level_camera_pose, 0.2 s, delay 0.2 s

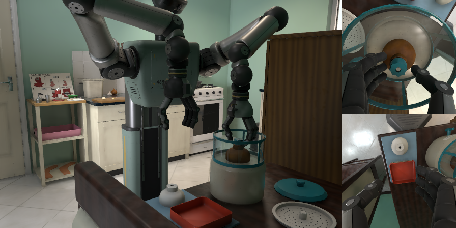R 22 200 919, 0 100 0, 85 0 52, 64, tips 0 -42 145, 23 40 146, 0 40 146, -23 40 146. L 250 285 1040, 0 100 -1, -79 0 61, 46, tips 0 33 145, 23 -31 146, 0 -31 146, -23 -31 146. Base. Camera 1252, 0 18 98, 100 0 0
R506550480500600500585500552064t500500500i500500500m500500500r500500500 L562571510500600499421500561046t500500500i500500500m500500500r500500500 B500500500

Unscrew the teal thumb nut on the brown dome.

R506550480500600500585500552065 L563571510500600500421500561032t500492500i500509500m500508500r500509500
